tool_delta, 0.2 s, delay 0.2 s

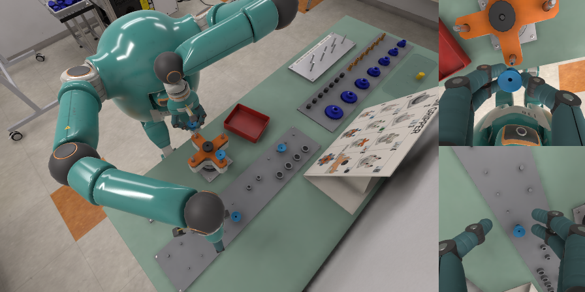R -49 626 107, -2 100 6, -35 -7 93, 51, tips 0 -35 145, 12 33 146, -12 34 147. L -120 585 418, 6 100 2, -90 6 -44, 15, tips 0 17 145, 12 -14 146, -12 -16 147. Base. Camera 756, -4 87 50, 100 5 0

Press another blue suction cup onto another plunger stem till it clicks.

R500500500500500500501t500500500i500500500m500500500 L506500504500500500485t500493497i500505498m500506498 B500500500
